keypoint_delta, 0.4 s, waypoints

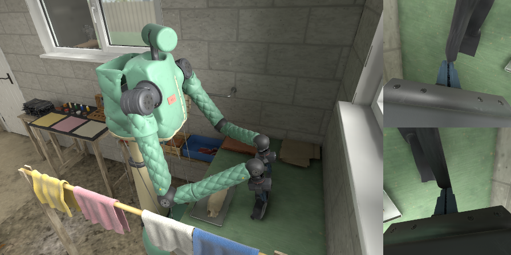R 326 990 847, 29 95 -11, 88 -31 -36, 2. L 410 989 1053, 29 95 -12, -88 32 36, 2. Base. Camera 1974, -3 53 85, 100 6 0

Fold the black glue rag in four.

R525517490489503504497502501 L526517489487504506496503503 B500500500
